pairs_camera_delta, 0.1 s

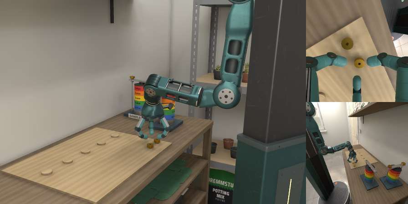R -4 144 1294, -1 97 25, 7 25 -96, 45, tips 0 -31 136, 27 15 137, -26 15 136. Base. Camera 509, 2 -97 -25

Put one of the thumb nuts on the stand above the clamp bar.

position x=-6 y=+14 z=-8 rotation rx=-0.2 ry=-0.1 rz=+0.3 thumb thumb_x=+0 thumb_y=+0 thumb_z=+0 index index_x=+0 index_y=+0 index_z=+0 middle middle_x=+0 middle_y=+0 middle_z=+0 | base forward=+0 left=+0 turn_left=+0.0
